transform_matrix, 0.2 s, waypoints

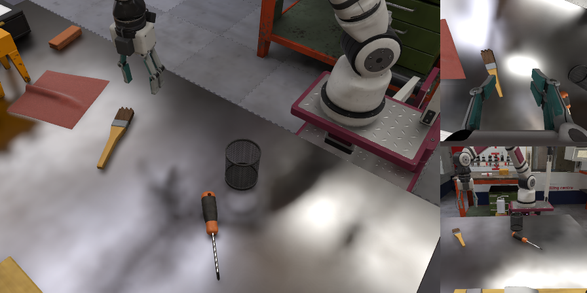R 709 -394 179, -1 1 -100, -26 97 1, 68. Camera 1181 191 764, -53 -40 -75, -60 80 0
matrix: -0.966 -0.259 -0.006 0.709 -0.260 0.966 0.010 -0.394 0.003 0.011 -1.000 0.179; gripper: 0.068

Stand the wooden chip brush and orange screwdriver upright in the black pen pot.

matrix: -0.945 -0.326 0.005 0.723 -0.326 0.945 0.009 -0.430 -0.008 0.007 -1.000 0.135
